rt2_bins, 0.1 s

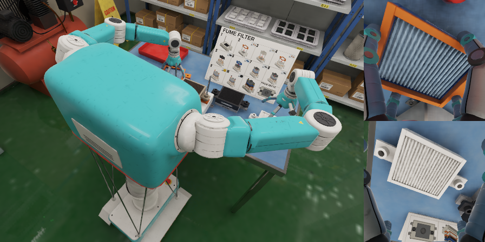R 529 -413 116, 1 1 -100, 28 96 1, 126, tips 0 -86 114, 86 0 114, 0 86 114, -87 0 114. L 533 195 32, 0 0 -100, 99 11 0, 110, tips 0 62 125, 73 0 123, 0 -61 124, -72 0 122. Base. Camera -266 -366 836, 53 31 -79, 57 -82 6

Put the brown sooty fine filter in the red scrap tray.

0 128 128 128 128 128 128 0 128 128 128 128 128 128 128 128 128 128 128 128 128 128 128 128 128 130 57 128 131 127 135 128 126 128 122 126 120 128 126 128 128 128
